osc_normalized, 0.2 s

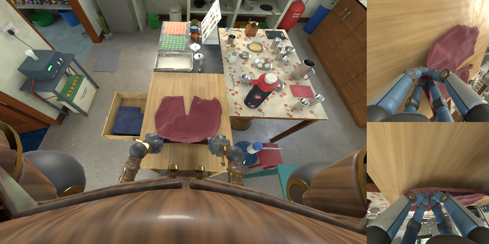R 386 -181 194, 51 20 -84, 40 81 43, 2, tips 0 -9 180, 12 4 182, 1 13 182, -9 1 183. L 385 172 197, 51 -19 -84, 76 55 34, 1, tips 0 9 180, 11 2 181, 1 -11 182, -10 -4 184. Base. Camera 92 3 1077, 44 2 -90, 4 -100 0

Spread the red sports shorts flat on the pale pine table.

[-0.145, -0.004, -0.067, 0.000, 0.000, 0.000, 1.00, 0.000, 0.000, 0.000, 0.000, 0.000, 0.000, 0.000, 0.000, 0.000, 0.000, 0.000, 0.000, -0.144, 0.003, -0.072, -0.001, 0.026, -0.012, 1.00, 0.000, 0.000, 0.000, 0.000, 0.000, 0.000, 0.000, 0.000, 0.000, 0.000, 0.000, 0.000, 0.000, 0.000, 0.000]
